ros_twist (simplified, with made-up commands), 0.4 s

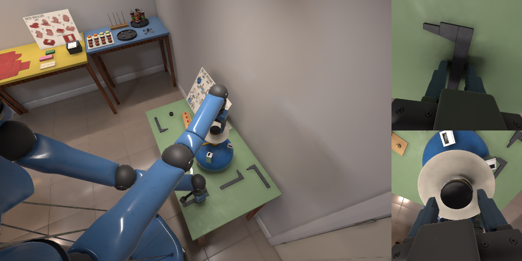R 711 -2 328, 0 0 -100, 33 -95 0, 65. L 462 -118 19, -4 1 -100, -33 -94 0, 32. Base. Camera 282 -352 1046, 39 45 -80, 72 -69 -4

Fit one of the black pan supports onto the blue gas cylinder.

right_twist: {linear: {x: 0.000, y: 0.000, z: 0.000}, angular: {x: 0.00, y: 0.00, z: 0.00}}
right_gripper: {position: 0.065}
left_twist: {linear: {x: 0.001, y: 0.000, z: -0.011}, angular: {x: 0.00, y: 0.00, z: 0.00}}
left_gripper: {position: 0.010}
cmd_vel: {linear: {x: 0.000, y: 0.000}, angular: {z: 0.000}}
